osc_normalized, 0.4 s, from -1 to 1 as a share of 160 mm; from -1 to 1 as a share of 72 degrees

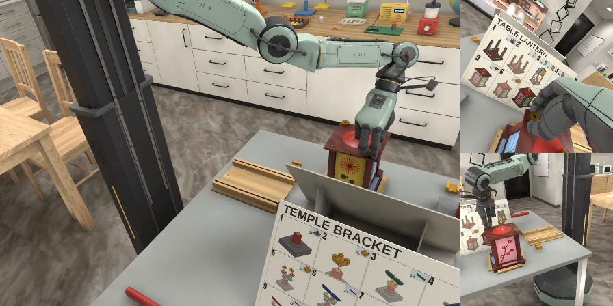R 630 235 199, 0 0 -100, -23 -97 0, 18, tips 20 37 148, 31 74 151, 8 75 151, -14 51 68. Base. Camera 744 -626 824, -47 65 -60, 85 51 -11

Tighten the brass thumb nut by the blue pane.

[-0.005, 0.004, 0.006, 0.000, -0.001, 0.221, 0.63, 0.004, -0.015, 0.003, 0.002, 0.021, 0.003, 0.000, 0.018, -0.002, 0.000, 0.000, 0.000, 0.000, 0.000, 0.000]
